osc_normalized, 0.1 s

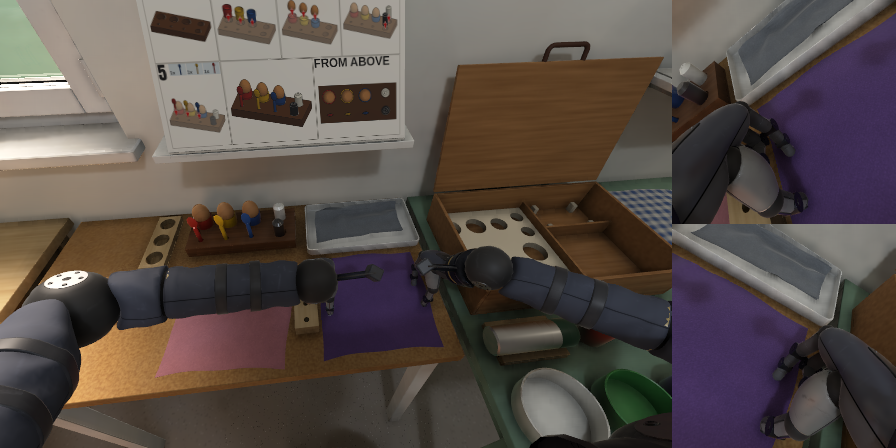R 460 -285 14, -4 20 -98, 99 -10 -6, 30, tips 13 4 124, 21 58 125, 5 41 64, -10 38 59, -21 38 54. L 483 -75 14, -6 -7 -100, -99 10 6, 30, tips 13 -4 124, 21 -58 125, 5 -40 64, -10 -37 59, -21 -38 54. Base. Head -12 46. Camera 128 -16 617, 68 -14 -72, -21 -98 0

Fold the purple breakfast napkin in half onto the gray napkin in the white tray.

[0.000, 0.000, 0.000, 0.000, 0.000, 0.000, 0.32, 0.000, 0.000, 0.000, -0.001, 0.035, 0.004, 0.000, 0.000, 0.000, 0.000, 0.000, 0.000, 0.000, 0.000, 0.000, 0.000, 0.000, 0.000, 0.000, 0.000, 0.000, 0.35, 0.000, 0.000, 0.000, 0.000, 0.000, 0.000, 0.000, 0.000, 0.000, 0.000, 0.000, 0.000, 0.000, 0.000, 0.000, 0.000, 0.000, 0.000, 0.000, 0.000]
